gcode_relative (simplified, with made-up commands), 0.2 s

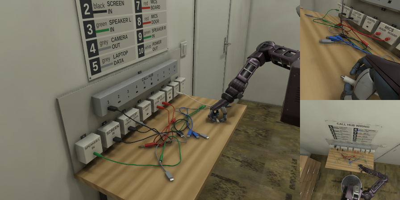R 396 25 862, -24 25 -94, 71 70 1, 12, tips 14 22 90, 14 56 91, 5 37 60, -8 34 52, -18 33 47. Base. Camera -112 920 1422, 68 -61 -40, -68 -73 -5

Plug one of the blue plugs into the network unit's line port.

G91 G1 X0.5 Y-0.2 Z18.0 A-0.4 B-0.1 C0.0 S11.2
M100 (ring) 0.1 0.4 1.0
M100 (little) -0.5 0.1 2.3
